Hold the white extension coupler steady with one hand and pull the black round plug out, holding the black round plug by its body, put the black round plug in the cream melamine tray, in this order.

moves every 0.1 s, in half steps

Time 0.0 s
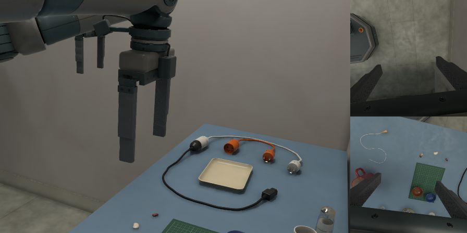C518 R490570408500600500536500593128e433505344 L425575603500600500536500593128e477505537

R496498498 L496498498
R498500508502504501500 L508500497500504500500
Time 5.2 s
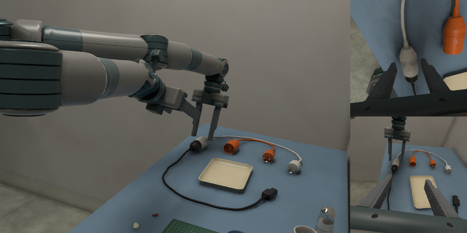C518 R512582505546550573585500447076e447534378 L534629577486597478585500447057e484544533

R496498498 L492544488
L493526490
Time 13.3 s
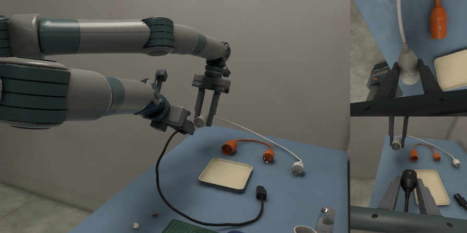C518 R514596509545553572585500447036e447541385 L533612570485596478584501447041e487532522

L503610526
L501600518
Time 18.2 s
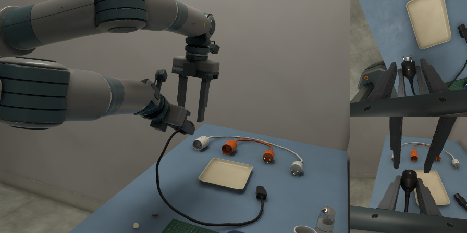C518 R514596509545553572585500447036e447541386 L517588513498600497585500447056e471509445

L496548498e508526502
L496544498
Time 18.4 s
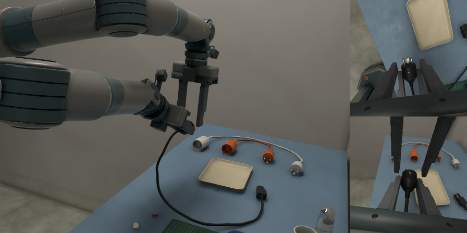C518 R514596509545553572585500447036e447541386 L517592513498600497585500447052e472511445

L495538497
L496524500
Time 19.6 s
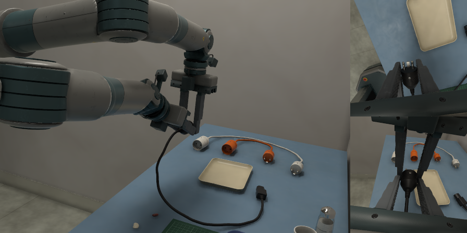C518 R514596509545553572585500447056e447541386 L517599513498600497585500447036e473513445

hold
hold
R492490494
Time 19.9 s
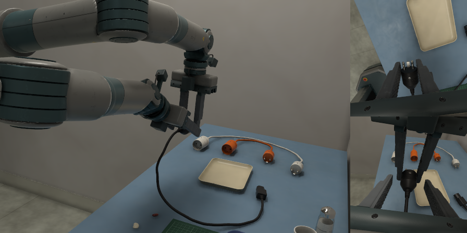C518 R515596509545553572585501447075e447541386 L517599513498600497585500447036e473513445

R487480485
R477464469
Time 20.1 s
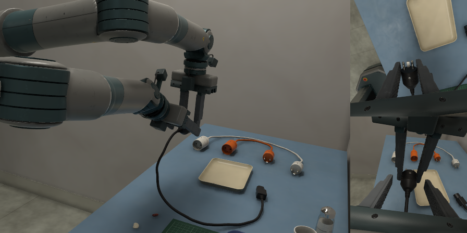C518 R514595508545553572585500447075e447540385 L517599513498600497585500447036e473513445

R466446454e497468439
R465444451e497462441 Le502494505
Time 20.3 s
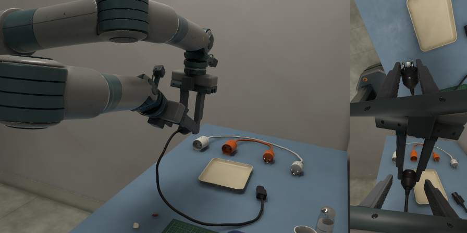C518 R513593506545553572585500447075e447539381 L517599513498600497585500447036e473513445

R472458465e497470459 Le501478512
Re498484481 Le501466518
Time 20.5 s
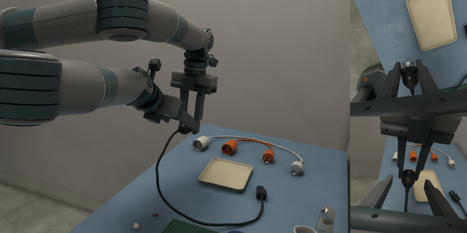C518 R510588502545553572585500447075e447536376 L517599513498600497585500447036e472512445

R487488490498500499540 L501498503e501460522
R477478469500500500540 L515502505500504500500e506474525
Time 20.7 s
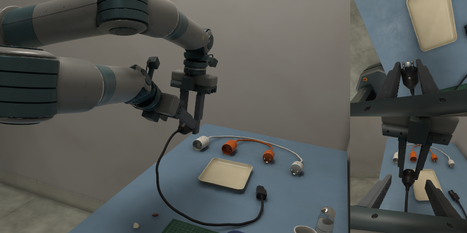C518 R509587501545553572585500447080e446535375 L517599513498600497585500447036e472509447

R460462439500500500533 L533506509501508498500
R444454412e482476401 L561510515501512498500
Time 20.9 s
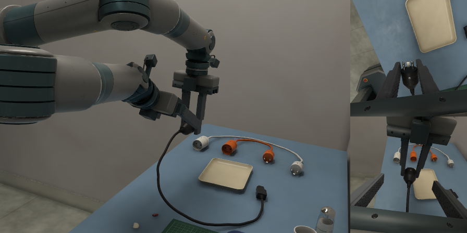C518 R507584498545553572585500447126e446534371 L519599514498600497584500445036e473507449

R435454402e475474392 L585516522502516496500
R433460403e471476392 L605522531502520496500
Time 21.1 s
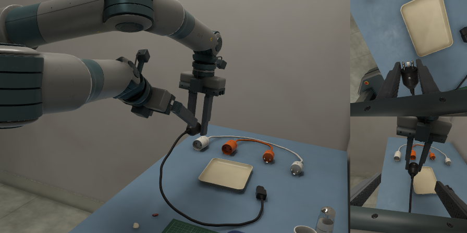C518 R504582492545553572584500446128e444532362 L523600515498600498582501443036e476508452

R438466411e470478404 L616528536502522496500
R446474426e472482418 L622534537502524496500
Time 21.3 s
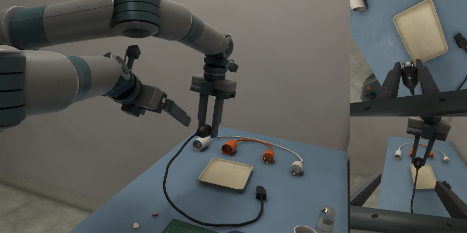C518 R498578482546553572584500446128e442531354 L534602518498600499578501437036e479512459

R458480443e476482438 L618544535503524495500e547580593
R473486463 L605562531503522495500e541588587
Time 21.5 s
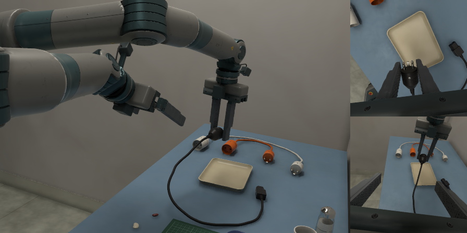C518 R494576477546553572584500446128e440530348 L544606521498600499574501432036e483517466

L584586524501516494500
L556604517500512496500
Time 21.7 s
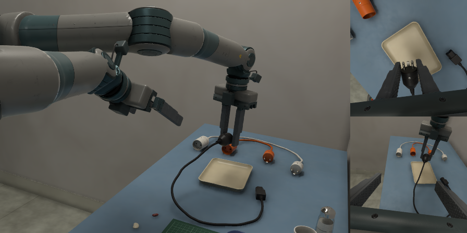C518 R493575475545553572584500447128e439529346 L551612523499600500570501429036e486524472

L532614508
L512604503
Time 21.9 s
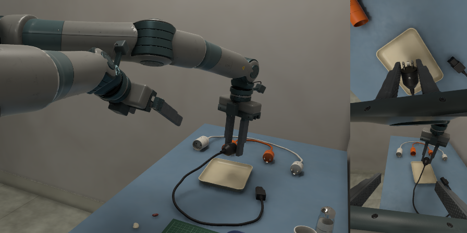C518 R493575475545553572585500447128e439529346 L555621524499600500568500427036e487531477

L503588499
L499564497
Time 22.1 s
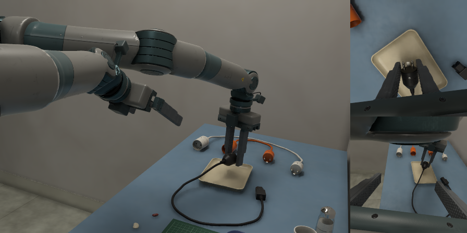C518 R493575475545553572585500447128e439529346 L556629525500600500568500427036e488536478

L496546498
L496528500
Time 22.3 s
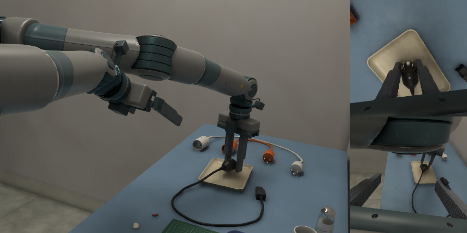C518 R493575475545553572585500447128e439529346 L556633524500600500568500427036e488539478

hold
hold
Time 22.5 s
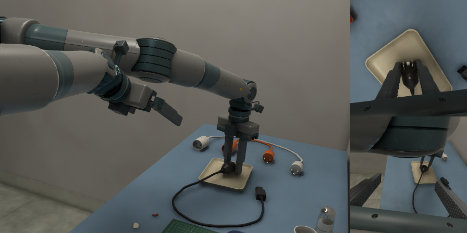C518 R493575475545553572585500447128e439529346 L556635525500600500568500427036e488541479

L498498499
hold
hold
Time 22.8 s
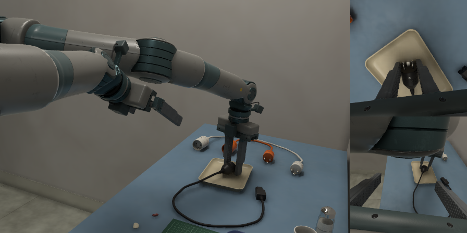C518 R493575475545553572585500447128e439529346 L556635525500600500568500427036e488541479

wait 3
R497498501
hold
hold
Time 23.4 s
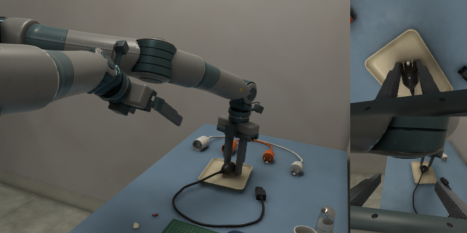C518 R493575475545553572585500447128e439529346 L556635525500600500568500427036e488541479

hold
R496498498
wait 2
L496498498501500498518
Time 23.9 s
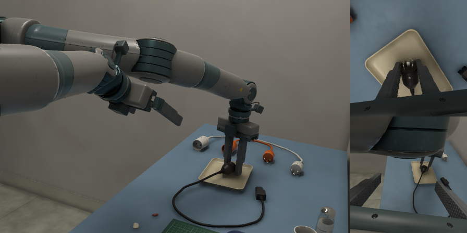C518 R493575475545553572585500447128e439529346 L556635525500600500568500427036e488541479

hold
hold
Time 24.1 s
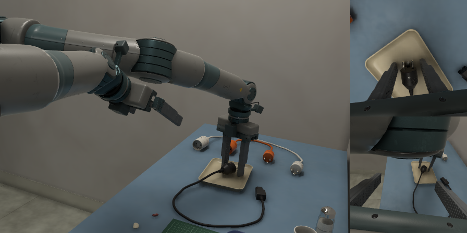C518 R493575475545553572585500447128e439529346 L556635525500600500568500427054e488541479

hold
L498488499
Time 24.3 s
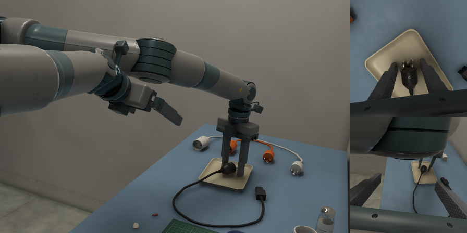C518 R493575475545553572585500447128e439529346 L556635525501600500568500427054e488541478

L498474499
L498450499
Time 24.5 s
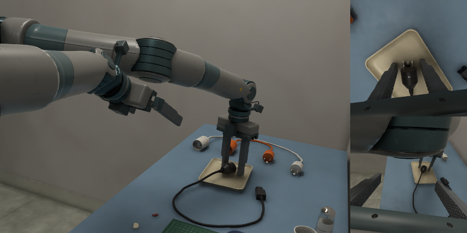C518 R493576475545553572585500447128e439529346 L556634525501600500568500427054e488540478

L497424501
L500404504500500500540
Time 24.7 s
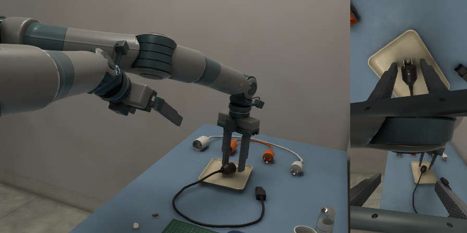C518 R493576475545553572585500447128e439529346 L556630525501600500568499427054e488537478

L505388513500500500540
L510386522499500502540
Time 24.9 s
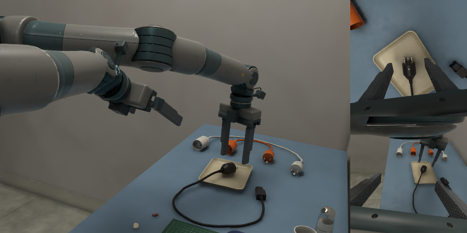C518 R493575475545553572585500447128e439529346 L556621525501600500568499427090e488532477

L513390528499500502538
L515404529
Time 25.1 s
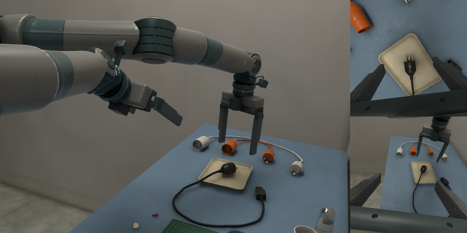C518 R493575475545553572585500447128e439529346 L557615527501600500568499427114e488528480

L511424525
L508446517
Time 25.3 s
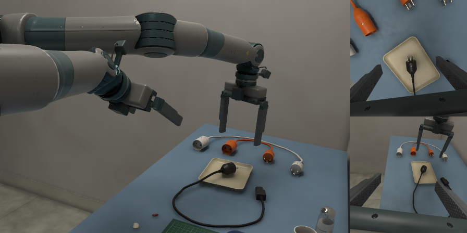C518 R493575475545553572585500447128e439529346 L559607529500600500568500427128e488525483

hold
hold
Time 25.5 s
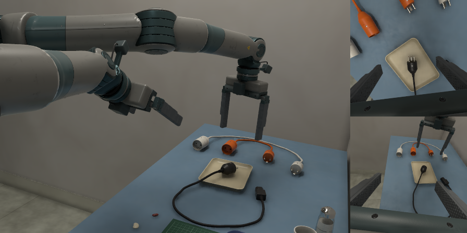C518 R493575475545553572585500447128e439529346 L559603531500600500568500427128e488523485

hold
hold
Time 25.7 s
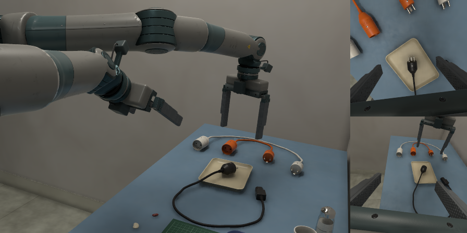C518 R493575475545553572585500447128e439529346 L560603531500600500568500427128e488523485

L496496498
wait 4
L495496497
hold
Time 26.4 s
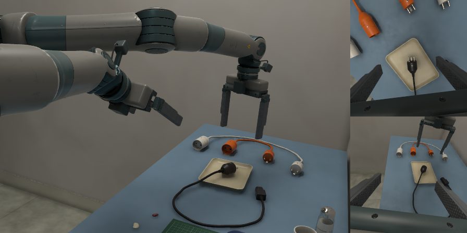C518 R493575475545553572585500447128e439529346 L560603531500600500568500427128e488523485

hold
hold
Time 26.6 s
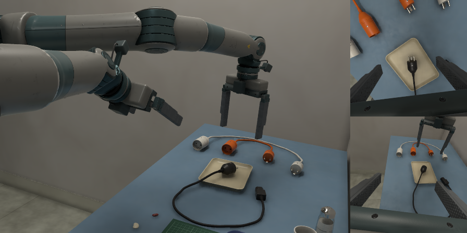C518 R493575475545553572585500447128e439529346 L559603531500600500568500427128e488523484

hold
hold
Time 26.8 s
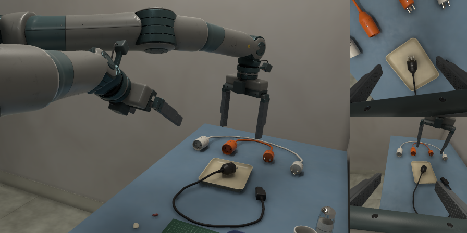C518 R493575475545553572585500447128e439529346 L559603531500600500568500427128e488523484

hold
hold
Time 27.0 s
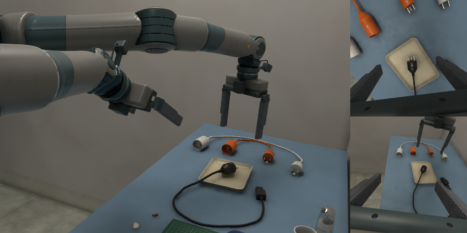C518 R493575475545553572585500447128e439529346 L559603531500600500568500427128e488523484

hold
hold
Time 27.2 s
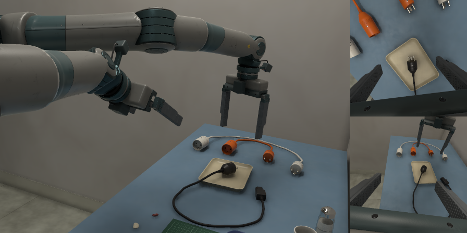C518 R493575475545553572585500447128e439529346 L559603531500600500568500427128e488523484

done
